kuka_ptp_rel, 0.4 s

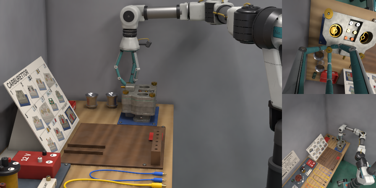R joints 89 117 -92 79 -89 86 103, 181 -760 120, 0 0 -100, 78 63 0, 19, tips 0 -15 199, 14 5 199, -13 10 199. Torso joints 406. Base. Camera 1109 966 644, -48 -83 -28, -87 49 2

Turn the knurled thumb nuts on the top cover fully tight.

PTP_REL {A1 0.05, A2 -0.14, A3 -0.28, A4 -0.40, A5 0.34, A6 -0.08, A7 17.68}
GRIP(3.1)
SET_thumb({thumb_x 1.0, thumb_y 1.4, thumb_z -0.7})
SET_index({index_x -4.4, index_y 3.5, index_z -1.3})
SET_middle({middle_x -0.2, middle_y -4.7, middle_z -1.2})
SET_torso({t1 1.1})
